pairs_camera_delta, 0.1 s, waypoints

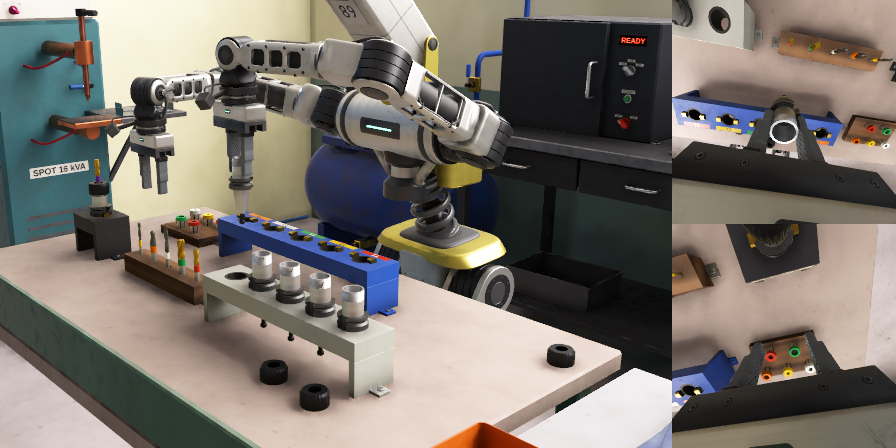R -403 -85 1831, 0 96 28, -67 -21 71, 58. L -178 -106 1541, 0 96 27, -62 -21 75, 31. Base. Camera 561, 0 -96 -28

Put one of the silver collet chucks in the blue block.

R: position x=+1 y=+0 z=+1 | L: position x=+2 y=-11 z=+45 rotation rx=+0.0 ry=+13.1 rz=+3.8 grip=-10 | base forward=+1 left=+0 turn_left=+0.0
